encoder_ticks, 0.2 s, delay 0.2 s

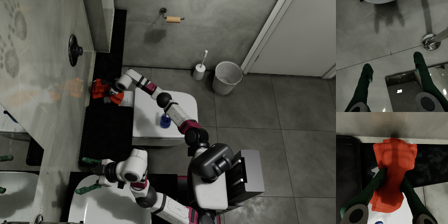R joints 44 63 47 -133 75 -9, 567 -563 334, 49 -24 -84, -32 -94 8, 25. L joints 115 5 62 2 -115 23, 560 55 784, 87 -1 -50, 4 100 4, 100. Torso joints 533. Camera 354 290 1811, -9 -44 -89, -100 0 10
2549,2766,2581,539,2899,1946,25,3356,2101,2758,2069,738,2306,100,533

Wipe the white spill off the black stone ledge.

2533,2716,2531,512,2817,1935,17,3356,2101,2758,2070,739,2306,100,533
